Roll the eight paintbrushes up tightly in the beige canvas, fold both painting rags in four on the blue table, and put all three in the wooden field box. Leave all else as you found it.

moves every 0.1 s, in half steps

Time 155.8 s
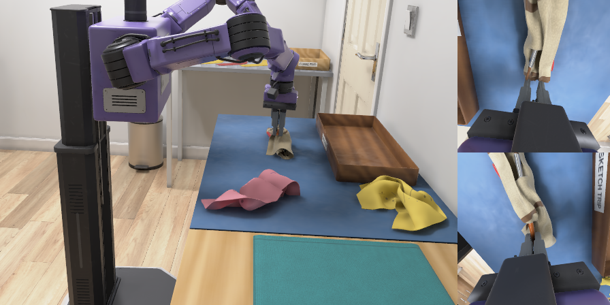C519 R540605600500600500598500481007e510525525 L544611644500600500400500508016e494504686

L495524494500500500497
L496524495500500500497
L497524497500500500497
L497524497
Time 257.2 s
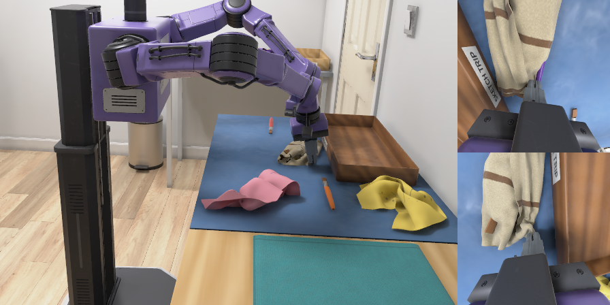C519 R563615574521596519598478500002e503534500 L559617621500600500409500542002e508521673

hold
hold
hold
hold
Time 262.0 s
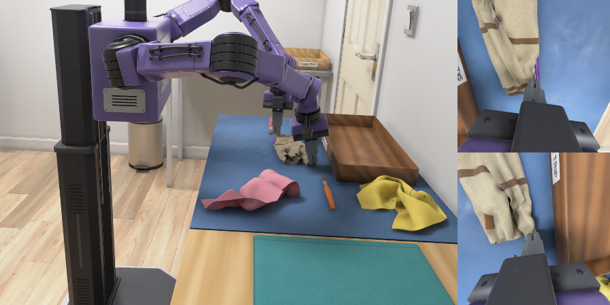C519 R563615574521596519598478500002e503534500 L542612626499600493402501520002e499509683

L444502512494484502500e477482528
L445504510496484501500e477482520
L456504507497486503500
L470502505498488501500
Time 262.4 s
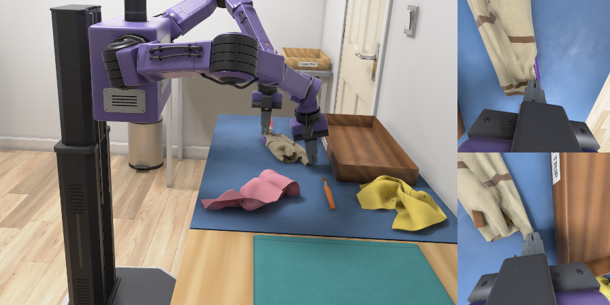C519 R563615574521596519598478500002e503534500 L532613628499600490401500510002e495506687

L484502503
hold
L497500500
hold
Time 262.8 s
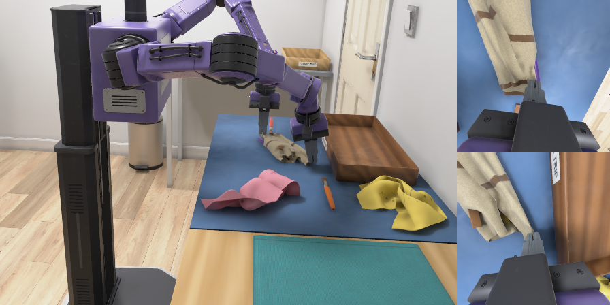C519 R563615574521596519598478500002e503534500 L531613628499600490400500508002e494505687

hold
hold
L500500500
hold
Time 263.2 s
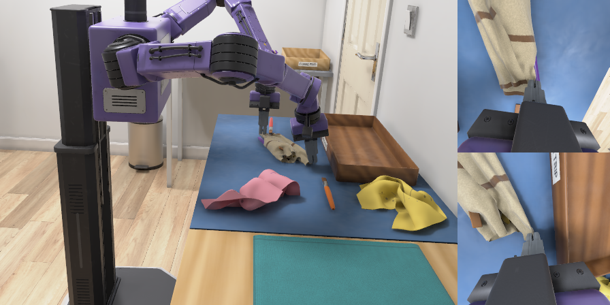C519 R563615574521596519598478500002e503534500 L531613628499600490400500508002e494505687

hold
hold
hold
hold
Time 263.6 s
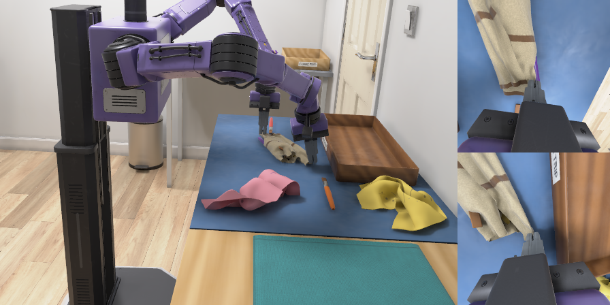C519 R563615574521596519598478500002e503534500 L531613628499600490400500508002e494505687

hold
hold
hold
hold
hold
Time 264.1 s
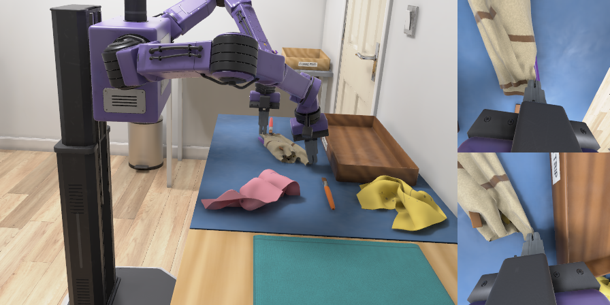C519 R563615574521596519598478500002e503534500 L531613628499600490400500508002e494505687

hold
hold
hold
hold
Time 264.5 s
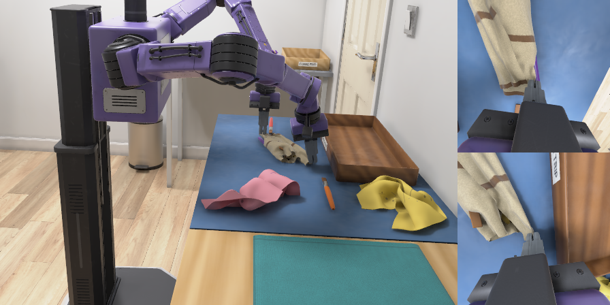C519 R563615574521596519598478500002e503534500 L531613628499600490400500508002e494505687

hold
hold
hold
hold
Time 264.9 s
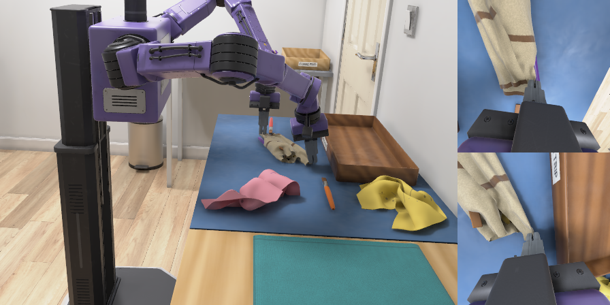C519 R563615574521596519598478500002e503534500 L531613628499600490400500508002e494505687

hold
hold
hold
hold
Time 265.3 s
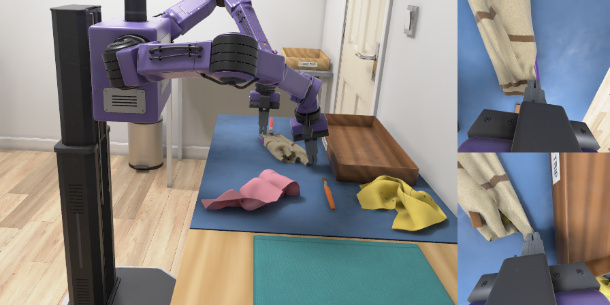C519 R563615574521596519598478500002e503534500 L531613628499600490400500508002e494505687

hold
hold
hold
hold
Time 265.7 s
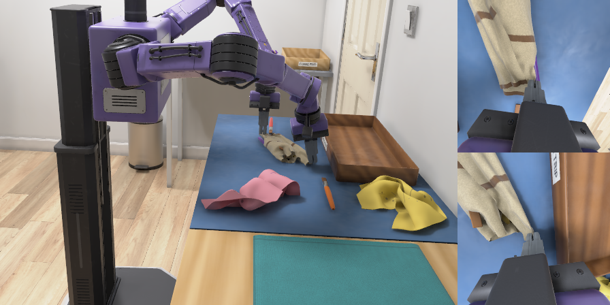C519 R563615574521596519598478500002e503534500 L531613628499600490400500508002e494505687

hold
hold
hold
hold
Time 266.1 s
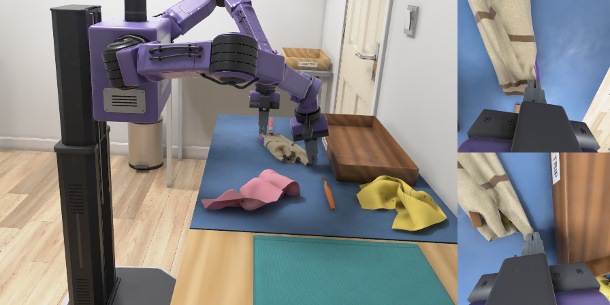C519 R563615574521596519598478500002e503534500 L531613628499600490400500508002e494505687

hold
hold
hold
hold
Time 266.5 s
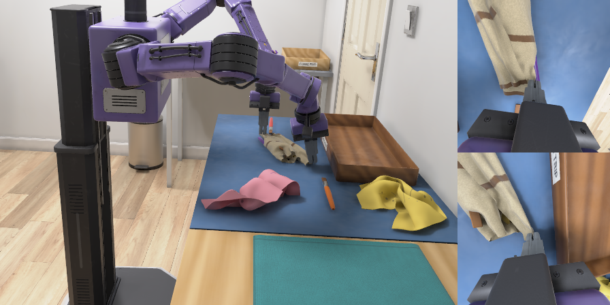C519 R563615574521596519598478500002e503534500 L531613628499600490400500508002e494505687

hold
hold
hold
hold
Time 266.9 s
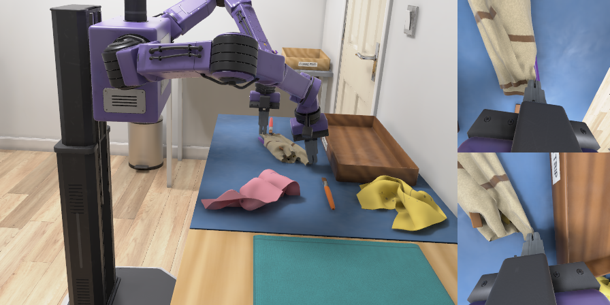C519 R563615574521596519598478500002e503534500 L531613628499600490400500508002e494505687

hold
hold
hold
hold
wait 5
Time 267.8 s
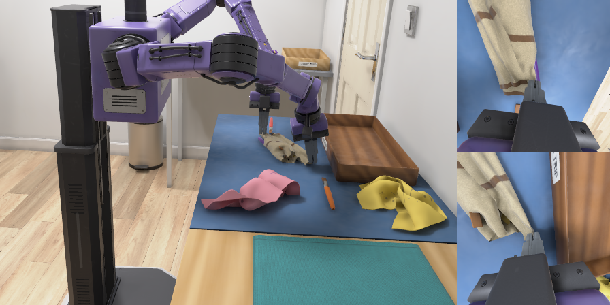C519 R563615574521596519598478500002e503534500 L531613628499600490400500508002e494505687

hold
hold
hold
hold
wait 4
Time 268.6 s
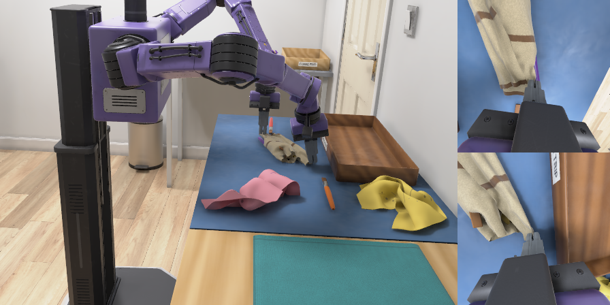C519 R563615574521596519598478500002e503534500 L531613628499600490400500508002e494505687

hold
hold
hold
hold
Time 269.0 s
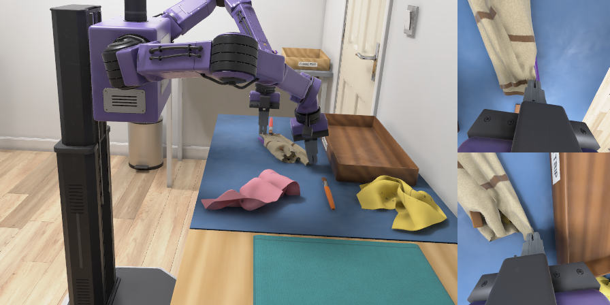C519 R563615574521596519598478500002e503534500 L531613628499600490400500508002e494505687

hold
hold
hold
hold
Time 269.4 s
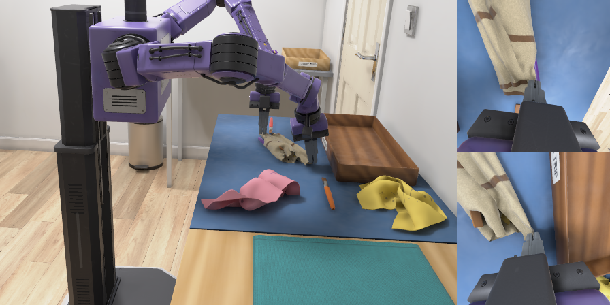C519 R563615574521596519598478500002e503534500 L531613628499600490400500508002e494505687

hold
hold
hold
hold
